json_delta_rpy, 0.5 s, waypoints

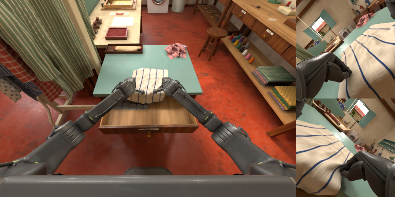R 617 -100 813, 25 0 -97, 97 1 25, 0, tips 13 36 104, 20 41 105, 6 40 105, -8 36 47, -18 35 43. L 618 92 812, 27 0 -96, -96 0 -27, 0, tips 12 -38 103, 20 -40 105, 5 -42 105, -8 -36 47, -19 -36 43. Base. Head 0 54. Camera 125 0 1380, 58 0 -81, 0 -100 0

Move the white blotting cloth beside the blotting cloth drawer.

{"right": {"position": {"x": -1.1, "y": 3.9, "z": -1.8}, "rotation": {"roll": 0.0, "pitch": 0.1, "yaw": 0.5}, "thumb": {"thumb_x": 0.8, "thumb_y": 9.8, "thumb_z": -3.7}, "index": {"index_x": -1.7, "index_y": -5.9, "index_z": -2.2}, "middle": {"middle_x": -1.0, "middle_y": -4.6, "middle_z": -2.4}, "ring": {"ring_x": -0.1, "ring_y": 0.2, "ring_z": 0.6}, "little": {"little_x": 0.3, "little_y": 0.0, "little_z": 0.0}}, "left": {"position": {"x": -5.1, "y": 5.9, "z": -2.8}, "rotation": {"roll": 0.2, "pitch": 0.3, "yaw": 0.5}, "thumb": {"thumb_x": 1.2, "thumb_y": -6.8, "thumb_z": -3.3}, "index": {"index_x": -1.2, "index_y": 5.1, "index_z": -1.9}, "middle": {"middle_x": -0.4, "middle_y": 4.2, "middle_z": -2.4}, "ring": {"ring_x": -0.1, "ring_y": 0.2, "ring_z": 0.5}, "little": {"little_x": 0.2, "little_y": 0.0, "little_z": 0.0}}, "base": {"forward": -0.1, "left": 0.0, "turn_left": 0.0}, "head": {"pan": 0.1, "tilt": 0.0}}
